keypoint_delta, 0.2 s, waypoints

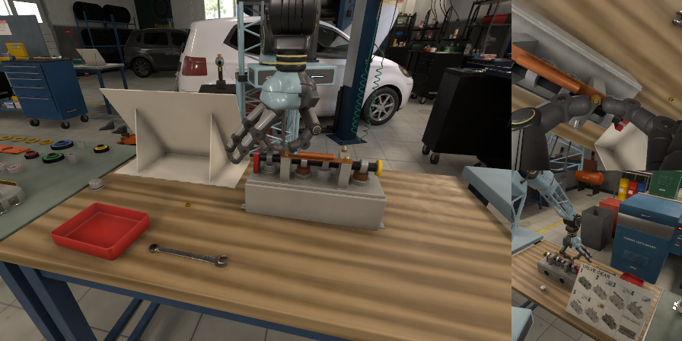R 70 230 530, 0 100 0, -96 0 -28, 13, tips 0 -19 157, 30 124 157, 0 17 160, -30 124 157. Base. Camera 394, 0 47 88, 100 0 0

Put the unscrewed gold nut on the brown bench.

R501500500495501499503501501t500500500i500500500m500499500r500500500 B500500500
